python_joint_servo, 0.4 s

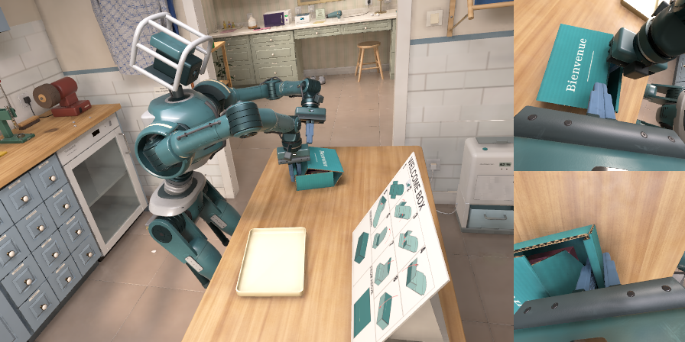R joints 112 7 -119 98 -70 63 157, 405 12 904, 0 0 -100, -97 -24 0, 14. L joints 75 53 -66 106 -70 71 -23, 448 115 1002, 0 -66 -75, -95 -22 20, 0. Torso joints 362. Base. Camera 658 -1138 1607, -29 83 -49, 96 25 -15
right.servo_j([1.954, 0.127, -2.079, 1.718, -1.221, 1.092, 2.736])
right.gripper.move(0.014)
left.servo_j([1.301, 0.923, -1.154, 1.851, -1.216, 1.247, -0.409])
left.gripper.move(0.000)
torso.move(0.362)
base.move(0.000, 0.000, 0.000)

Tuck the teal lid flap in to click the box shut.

right.servo_j([1.952, 0.127, -2.081, 1.717, -1.222, 1.091, 2.736])
left.servo_j([1.275, 0.872, -1.201, 1.689, -1.217, 1.233, -0.545])
